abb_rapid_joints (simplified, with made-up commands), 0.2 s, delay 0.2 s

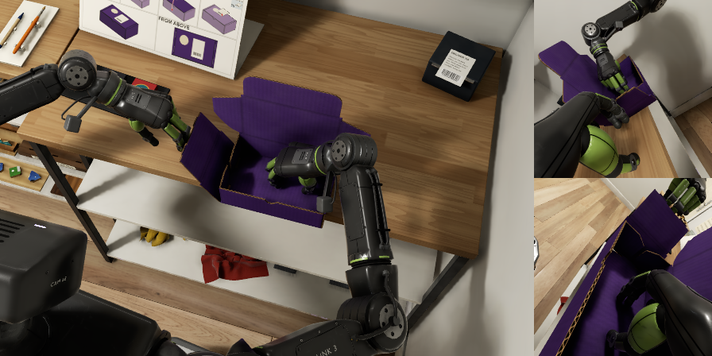R joints 54 37 -45 80 89 -81 -64, 523 -172 18, 10 1 -100, -2 100 1, 43, tips 15 18 124, 24 76 125, 6 77 125, -10 40 66, -22 40 59. L joints 66 45 -64 96 106 -58 -43, 484 88 91, 4 -25 -97, -14 96 -25, 45, tips 15 -17 125, 23 -77 126, 6 -77 126, -10 -40 66, -21 -39 59. Torso joints 363. Base. Camera -35 -328 1068, 46 17 -87, 37 -93 1
T_ROB_R: MoveAbsJ [53.6,37.1,-45.4,80.0,89.0,-80.8,-64.1], v10, fine, tool0;
T_ROB_R: g_MoveTo 42.9;
T_ROB_R: Set_thumb [15.3,18.3,124.2];
T_ROB_R: Set_index [23.6,75.6,125.2];
T_ROB_R: Set_middle [6.2,76.7,125.0];
T_ROB_R: Set_ring [-9.9,40.3,65.8];
T_ROB_R: Set_little [-21.6,39.6,59.1];
T_ROB_L: MoveAbsJ [65.7,44.9,-64.2,95.6,106.4,-58.4,-43.3], v10, fine, tool0;
T_ROB_L: g_MoveTo 45.2;
T_ROB_L: Set_thumb [14.8,-16.8,124.8];
T_ROB_L: Set_index [23.3,-77.3,125.9];
T_ROB_L: Set_middle [6.5,-76.7,125.5];
T_ROB_L: Set_ring [-9.5,-40.1,66.2];
T_ROB_L: Set_little [-21.2,-39.1,59.2];
Set_torso [363.0];
Set_base [0.0,0.0,0.0];

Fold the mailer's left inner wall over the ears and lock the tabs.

T_ROB_R: MoveAbsJ [52.7,36.9,-45.9,79.1,88.5,-80.3,-65.3], v50, fine, tool0;
T_ROB_R: g_MoveTo 53.9;
T_ROB_R: Set_thumb [12.3,10.3,125.3];
T_ROB_R: Set_index [24.6,81.6,126.2];
T_ROB_R: Set_middle [6.1,76.9,125.1];
T_ROB_R: Set_ring [-10.0,40.3,65.8];
T_ROB_R: Set_little [-21.4,39.9,59.0];
T_ROB_L: MoveAbsJ [56.2,40.9,-56.7,94.1,114.9,-49.0,-53.2], v200, fine, tool0;
T_ROB_L: g_MoveTo 50.2;
T_ROB_L: Set_thumb [14.8,-13.8,124.8];
T_ROB_L: Set_index [23.3,-79.3,125.9];
T_ROB_L: Set_middle [6.5,-80.1,125.5];
T_ROB_L: Set_ring [-9.6,-40.2,66.3];
T_ROB_L: Set_little [-21.4,-39.1,59.7];
